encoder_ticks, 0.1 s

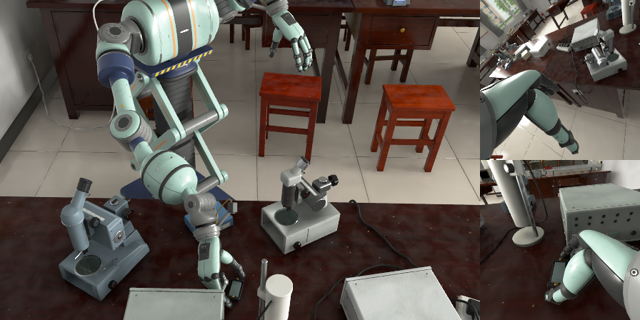R joints 67 30 -59 36 -149 42 -85, 821 -432 14, 54 27 -80, 43 -90 -1, 49, tips 15 3 124, 15 90 125, 6 44 74, -10 41 66. L joints 135 30 -108 109 92 -75 78, 515 68 328, 0 0 -100, -100 0 0, 96, tips 15 12 123, 21 -106 124, 4 -106 125, -13 -107 122. Torso joints 330. Camera 1316 -900 975, -55 54 -63, 69 72 1
2809,2389,1380,2461,351,2525,1086,49,15,3,124,15,90,125,6,44,74,-10,41,66,3587,2385,823,3284,3093,1196,2932,96,15,12,123,21,-106,124,4,-106,125,-13,-107,122,330

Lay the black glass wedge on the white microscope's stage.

2809,2389,1380,2461,352,2525,1085,45,15,7,124,15,87,125,6,44,74,-10,41,66,3587,2385,823,3284,3093,1196,2932,96,15,12,123,21,-106,124,4,-106,125,-13,-107,122,330
